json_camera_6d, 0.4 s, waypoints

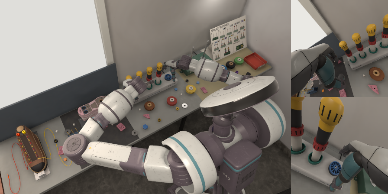R 191 -188 1731, -5 58 81, -51 -72 48, 119, tips 22 -13 152, 33 129 154, 9 128 155. L -94 -20 1416, -1 58 82, 59 66 -47, 35, tips 24 -20 139, 23 -96 141, 9 -54 93. Base. Camera 1403, 1 -58 -81
{"right": {"position": [0.191, -0.188, 1.731], "rotation": [-0.861, 0.389, -0.328, -0.507, -0.716, 0.480], "gripper": 0.119, "thumb": [0.022, -0.013, 0.152], "index": [0.033, 0.129, 0.154], "middle": [0.009, 0.128, 0.155]}, "left": {"position": [-0.094, -0.020, 1.416], "rotation": [0.808, -0.478, 0.344, 0.589, 0.661, -0.465], "gripper": 0.035, "thumb": [0.024, -0.020, 0.139], "index": [0.023, -0.096, 0.141], "middle": [0.009, -0.054, 0.093]}, "base": [0.000, 0.000, 0.000]}

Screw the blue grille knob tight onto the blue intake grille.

{"right": {"position": [0.194, -0.186, 1.723], "rotation": [-0.861, 0.389, -0.328, -0.507, -0.716, 0.480], "gripper": 0.117, "thumb": [0.021, -0.006, 0.153], "index": [0.034, 0.125, 0.154], "middle": [0.009, 0.128, 0.154]}, "left": {"position": [-0.094, -0.020, 1.416], "rotation": [0.808, -0.478, 0.344, 0.589, 0.661, -0.465], "gripper": 0.035, "thumb": [0.024, -0.020, 0.139], "index": [0.023, -0.096, 0.141], "middle": [0.009, -0.055, 0.092]}, "base": [0.000, 0.000, 0.000]}
